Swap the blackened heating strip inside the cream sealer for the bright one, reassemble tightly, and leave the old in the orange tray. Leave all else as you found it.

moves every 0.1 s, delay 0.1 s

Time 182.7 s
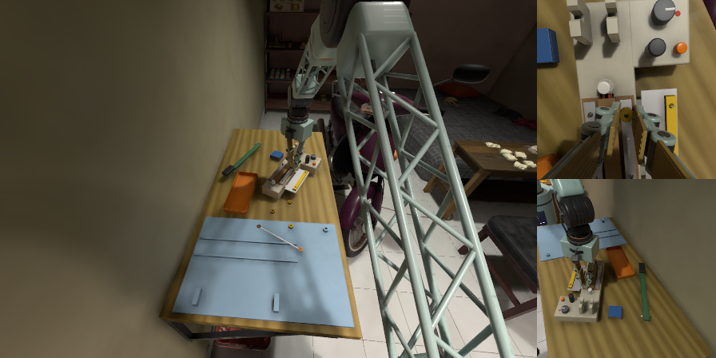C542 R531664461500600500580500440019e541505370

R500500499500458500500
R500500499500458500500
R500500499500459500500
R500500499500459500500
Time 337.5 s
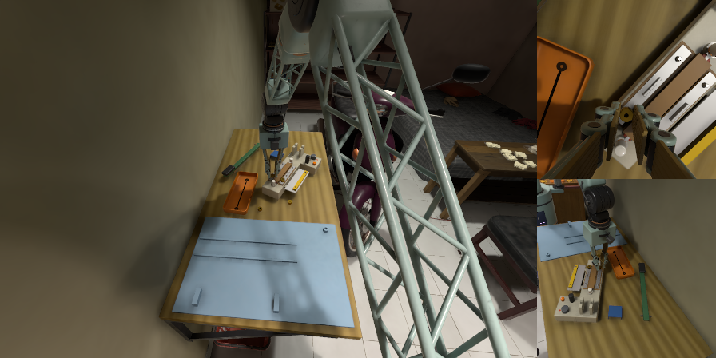C542 R505664444500600500600500502020e525498361

R500498500500542500500
R500498500500542500500
R500498500500541500500
R500498500500541500500
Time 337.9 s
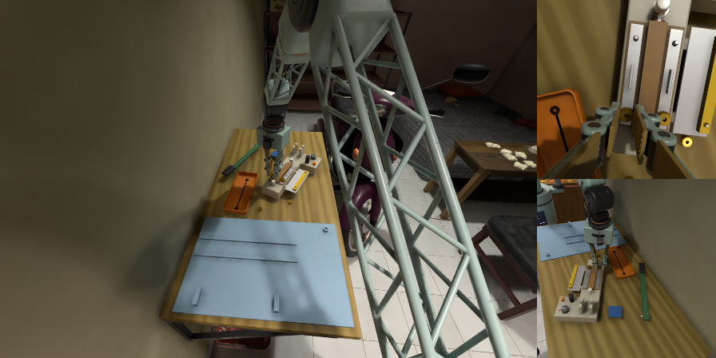C542 R505664444500600500582500443020e525498361

R500498500500542500500
R500498500500542500500
R500498500500541500500
R500498500500541500500
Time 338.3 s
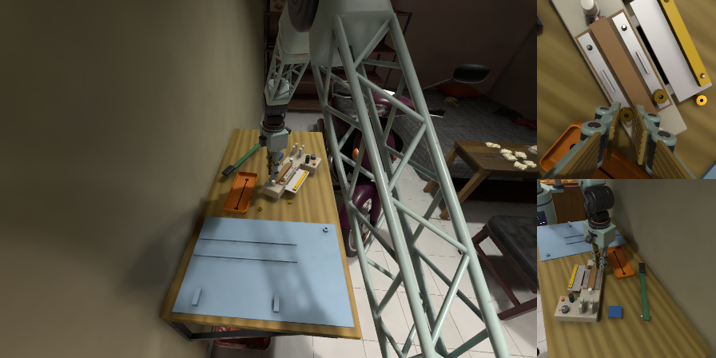C542 R505664444500600500534500406020e525498361

R500498500500542500500
R500498500500542500500
R500498500500542500500
R500498500500541500500
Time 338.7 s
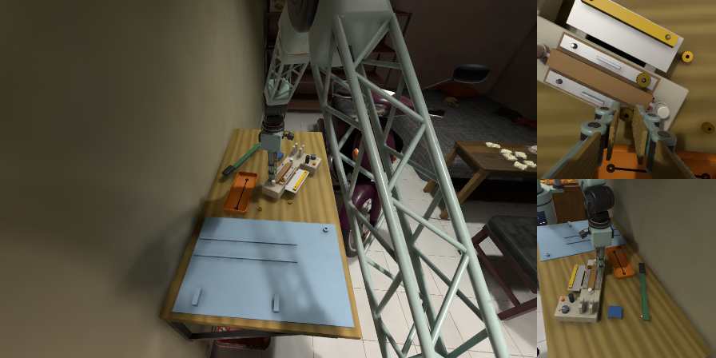C542 R505665444500600500472500404020e525498361

R500498500500541501500
R500498500500534500510
R500498500500518500507
hold
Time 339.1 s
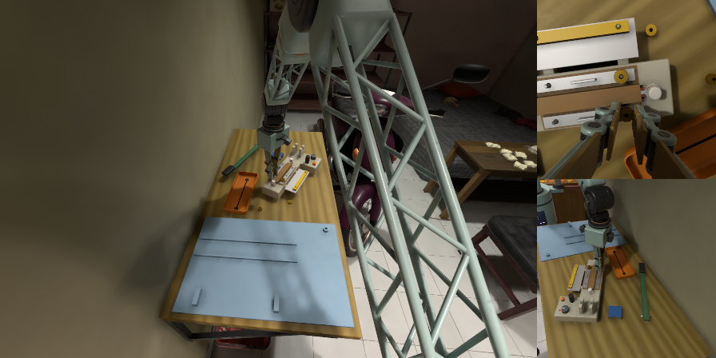C542 R505664444500600500427500431023e525498361

hold
R500501500500491500500
R500501500500476500500
R500500500500463500500
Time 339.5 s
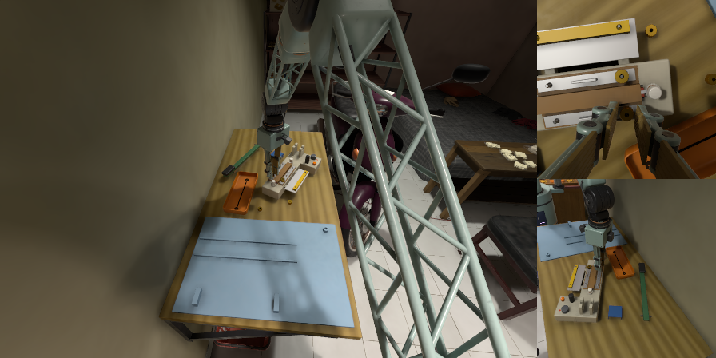C542 R505664444500600500433500426027e525497361

R500500500500458500500
R500500499500458500500
R500500500500459500500
R500500500500459500500
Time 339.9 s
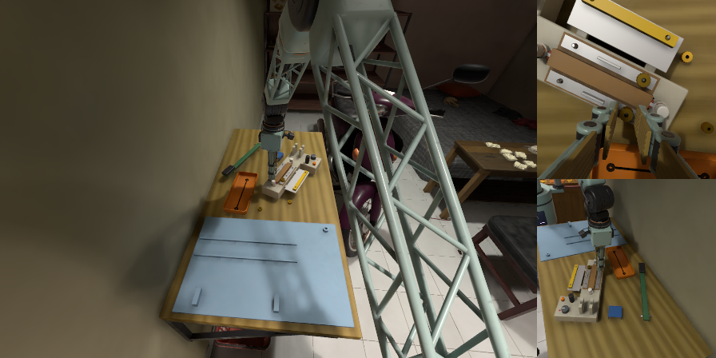C542 R505664444500600500488500401027e525497361

R500500500500458500500
R500500500500458500500
R500500500500458500500
R500500500500459500500
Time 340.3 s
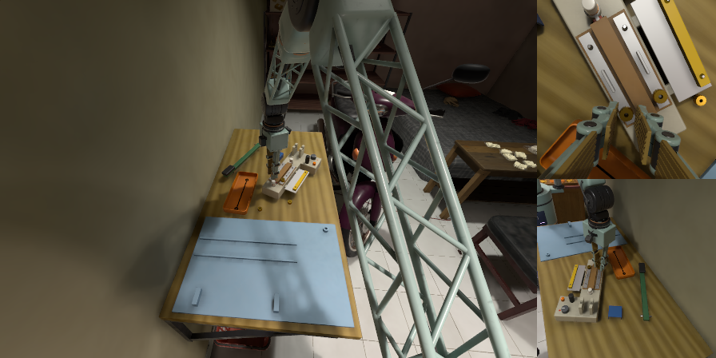C542 R505664444500600500549500413027e525497361

R500500500500459500500
R500500500500459500500
R500500500500458500500
R500500500500458500500
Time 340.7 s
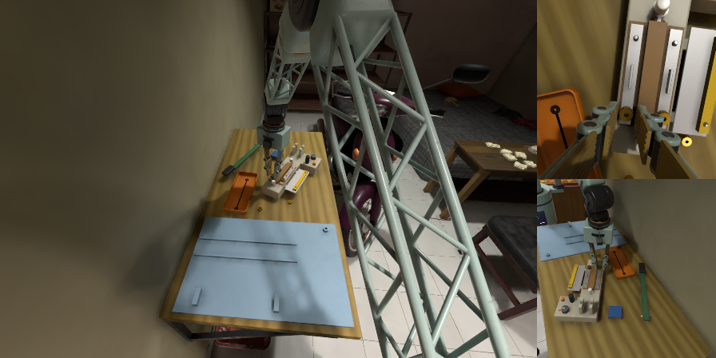C542 R505664444500600500590500457027e525497361

R500500500500459500500
R500500500500459500500
R500500500500458500500
R500500500500458500500
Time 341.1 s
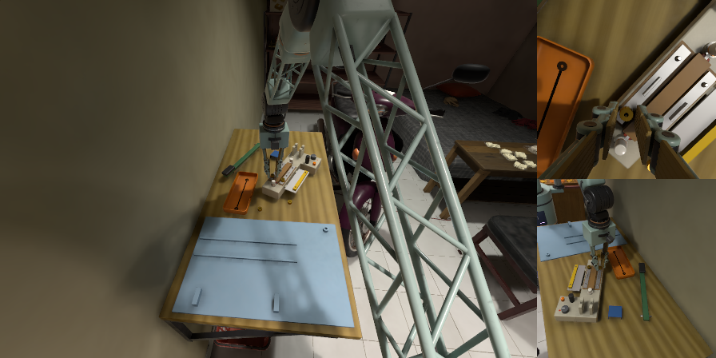C542 R505664444500600500598500518027e525497361

R500500500500459500500
R500500500500459500500
R500500500500459500500
R500500500501458500500
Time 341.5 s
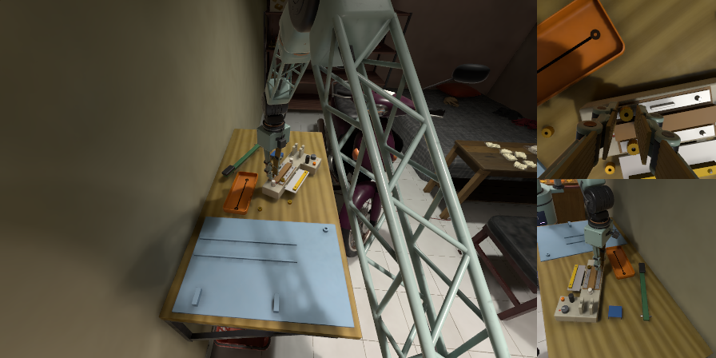C542 R505664444500600500570501572027e525498361

R500500500501458500500
R500499500500459500500
R500499500500459500500
R500500500500459500500
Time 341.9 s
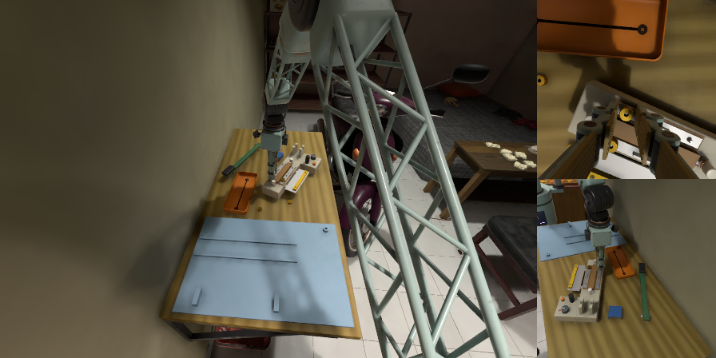C542 R505664444500600500515500599027e525497361

R500500500500458500500
R500500500500458500500
R500500500500459500500
R500500500500459500500
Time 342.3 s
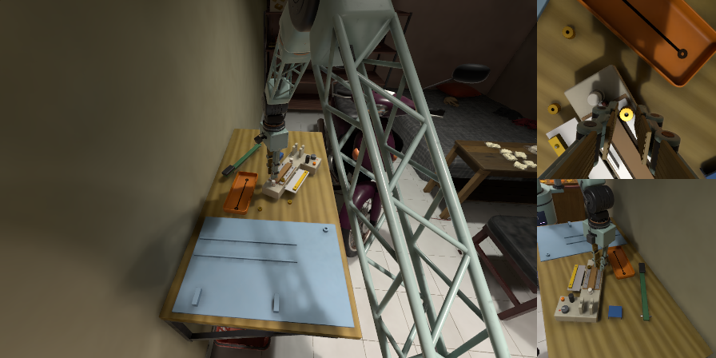C542 R505664444500600500454500589027e525497361

R500501500500459500500
R500500499501458500500
R500499500501459500484
R500499500500473500500
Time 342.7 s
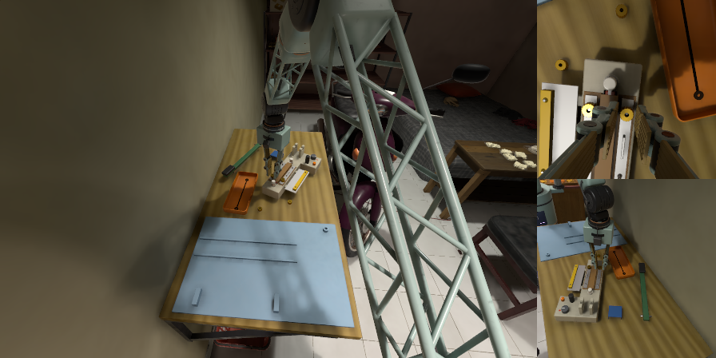C542 R505664444500600500411500545027e525497361

R500500501500489500500
hold
R500501500500502500500
R500501500500515500500
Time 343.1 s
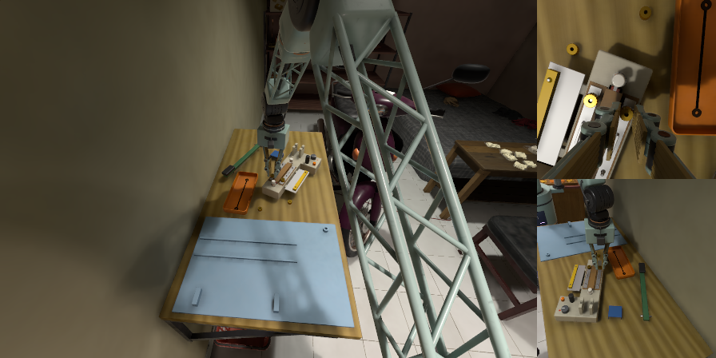C542 R505664444500600500404500529019e525497361

R500501500500531500500
R500501500500540500500
R500501500500542500500
R500501500500541500500
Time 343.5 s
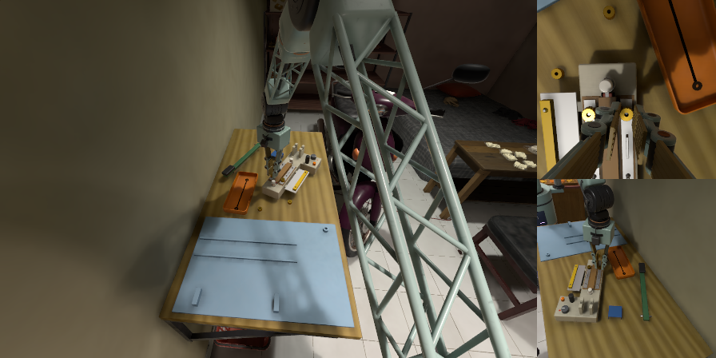C542 R505664444500600500427500568019e525497361

R500501500500541500500
R500501500500542500500
R500501500500542500500
R500501500499541500500
